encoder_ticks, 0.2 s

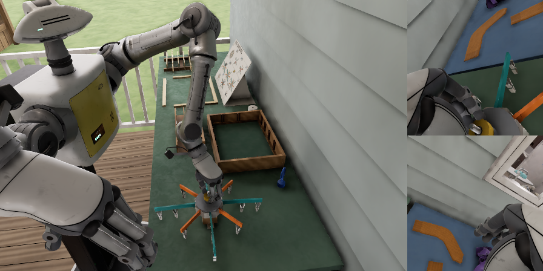R joints 6 97 44 113 99 -99 29, 443 -532 546, 0 0 -100, 100 0 0, 104, tips 9 -10 133, 25 112 135, 7 113 135, -11 113 131. L joints 117 20 -120 112 -137 37 -68, 494 -72 126, 0 1 -100, -80 61 0, 23, tips 15 -30 134, 26 -69 135, 7 -69 135, -11 -47 60. Torso joints 771. Base. Camera 615 -701 852, -16 79 -59, 98 17 -4
2112,3149,2543,3329,3174,923,2374,104,9,-10,133,25,112,135,7,113,135,-11,113,131,3377,2278,688,3323,490,2465,1273,23,15,-30,134,26,-69,135,7,-69,135,-11,-47,60,771,0,0,2048

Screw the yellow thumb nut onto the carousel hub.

2112,3149,2543,3329,3175,923,2374,104,9,-10,133,25,112,135,7,113,135,-11,113,131,3376,2280,688,3325,488,2463,1275,9,12,-39,132,25,-65,134,7,-66,134,-11,-47,60,771,0,0,2048
